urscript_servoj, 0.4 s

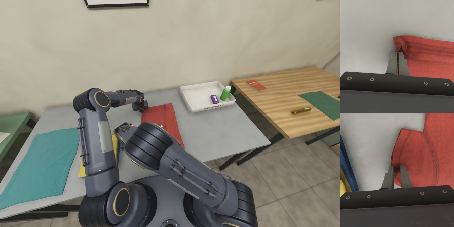R joints -71 73 -24 79 17 48 31, 332 222 15, 0 0 -100, 27 -96 0, 13. L joints 4 58 5 71 -43 42 42, 649 226 16, 26 7 -96, 27 -96 0, 2. Torso joints 499. Base. Head 0 50. Camera 50 2 708, 64 0 -77, 0 -100 0
servoj([-1.2321, 1.2797, -0.4152, 1.3811, 0.2958, 0.8453, 0.5352]) # right
rq_move(225) # right
servoj([0.0746, 1.0062, 0.0919, 1.2436, -0.7570, 0.7317, 0.7266]) # left
rq_move(250) # left
set_torso([0.499])
set_base([0.000, 0.000, 0.0000])
set_head([0.0011, 0.8722])

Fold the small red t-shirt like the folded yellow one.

servoj([-1.2350, 1.2797, -0.4137, 1.3712, 0.2968, 0.8533, 0.5403]) # right
rq_move(194) # right
servoj([0.0746, 1.0083, 0.0918, 1.2431, -0.7574, 0.7296, 0.7268]) # left
rq_move(255) # left
set_base([0.000, 0.000, -0.0001])
set_head([0.0024, 0.8696])
